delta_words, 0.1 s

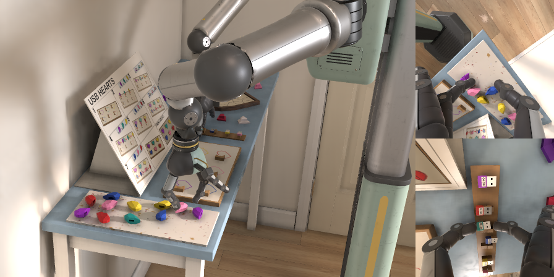R 21 863 1807, 1 100 8, 17 -8 98, 26, tips 0 -23 129, 23 101 131, 0 21 130, -23 101 131. L -12 776 1235, 4 100 2, -84 5 -54, 34, tips 0 27 145, 23 -101 131, 0 -25 147, -23 -100 132. Base. Camera 1669, 2 44 90, 100 -5 0

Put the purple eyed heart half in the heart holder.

R left 3 up 4 away 1 ccw 1 close 9t500504500i500502498m500495500r500502499 L right 0 open 1t500499500i500497498m500501500r500497497 B500500500
